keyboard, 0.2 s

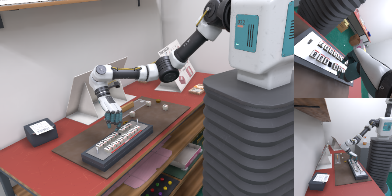R -189 539 944, -15 97 -21, 74 -3 -67, 18, tips 15 23 124, 15 70 125, 6 43 74, -10 40 66, -22 39 60. Base. Camera 637, -3 40 92, 100 7 0

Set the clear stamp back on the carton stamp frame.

> d3 r2 B -16 16 -5.0
